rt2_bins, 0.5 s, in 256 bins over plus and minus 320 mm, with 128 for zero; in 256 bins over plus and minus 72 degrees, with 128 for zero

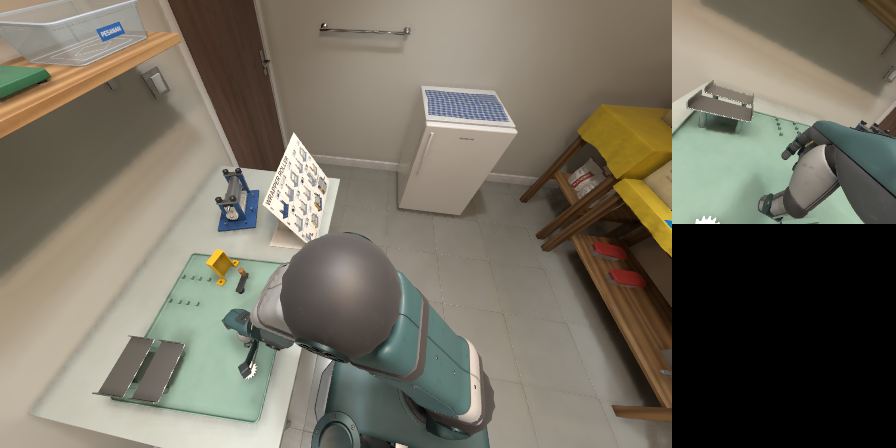R 80 486 112, -22 25 -94, 42 90 14, 38, tips 15 11 125, 15 83 126, 6 43 74. Base. Camera 12 189 803, 59 13 -80, 21 -98 0

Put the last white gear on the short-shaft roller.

0 106 114 108 123 145 121 156 128 128 128 128 128 128 128 128 128 128 128 128
